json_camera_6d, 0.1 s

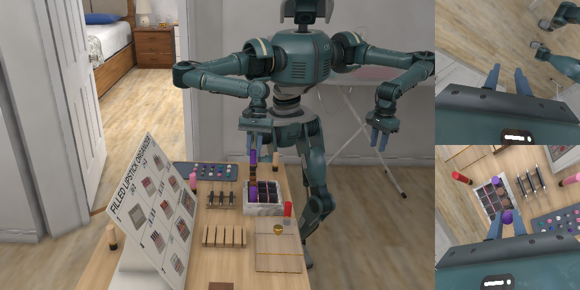R 122 26 1235, -8 99 12, -96 -10 24, 21. L 591 3 1348, 1 89 45, -36 -42 83, 33. Base. Camera 736, -1 -90 -44
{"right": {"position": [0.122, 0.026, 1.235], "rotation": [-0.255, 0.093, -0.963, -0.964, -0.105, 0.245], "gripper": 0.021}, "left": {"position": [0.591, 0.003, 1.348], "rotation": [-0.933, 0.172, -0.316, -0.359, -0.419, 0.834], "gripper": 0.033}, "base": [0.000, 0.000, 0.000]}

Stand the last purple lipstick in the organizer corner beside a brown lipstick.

{"right": {"position": [0.121, 0.048, 1.246], "rotation": [-0.255, 0.093, -0.963, -0.964, -0.105, 0.245], "gripper": 0.013}, "left": {"position": [0.591, 0.003, 1.348], "rotation": [-0.933, 0.172, -0.316, -0.360, -0.419, 0.834], "gripper": 0.033}, "base": [0.000, 0.000, 0.000]}
